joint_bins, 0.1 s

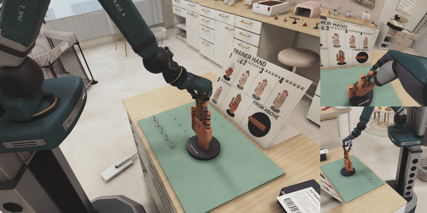R joints -9 27 129 -18 34, 559 115 251, 11 36 -93, 96 -29 0, 5, tips 15 33 124, 16 60 126, 6 45 62. Torso joints 718. Base. Camera 465 -512 685, -7 81 -58, 99 0 -12

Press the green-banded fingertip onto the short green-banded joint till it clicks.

128 128 128 128 128 20 128 126 128 128 130 128 128 128 128 128 128 128 128
